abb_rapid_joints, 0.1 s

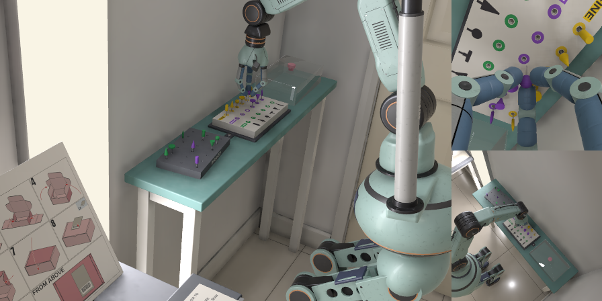R joints 5 13 103 2 53 -8, 449 -39 101, 1 1 -100, 100 2 1, 8, tips 0 -13 147, 11 6 147, -9 6 147. Torso joints 157. Base. Camera -288 1576 872, 39 -78 -49, -87 -48 9
MoveAbsJ [5.4,12.9,102.9,2.2,52.6,-8.0], vmax, fine, tool0;
g_MoveTo 8.2;
Set_thumb [0.0,-13.1,146.8];
Set_index [10.7,6.0,146.8];
Set_middle [-9.4,5.8,146.5];
Set_torso [157.3];
Set_base [0.0,0.0,0.0];

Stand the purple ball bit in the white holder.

MoveAbsJ [6.0,14.3,103.7,1.9,50.4,-8.2], vmax, fine, tool0;
g_MoveTo 0.0;
Set_thumb [0.0,-8.8,144.8];
Set_index [4.7,2.3,144.0];
Set_middle [-3.6,2.9,144.1];
